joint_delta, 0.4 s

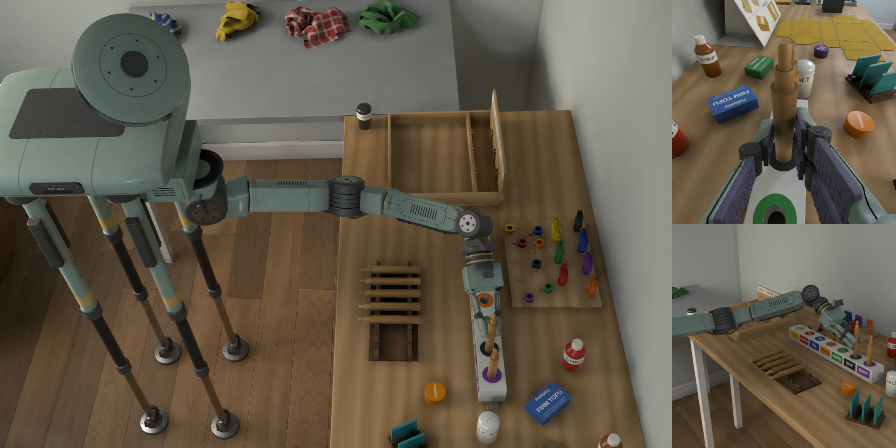R joints -11 79 60 51 71 65 54, 922 -337 118, 11 -87 -48, -99 -13 0, 19. Torso joints 613. Base. Camera 718 -1300 1680, -8 63 -77, 100 4 -7

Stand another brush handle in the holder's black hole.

R499491503501502495506492 B500500500
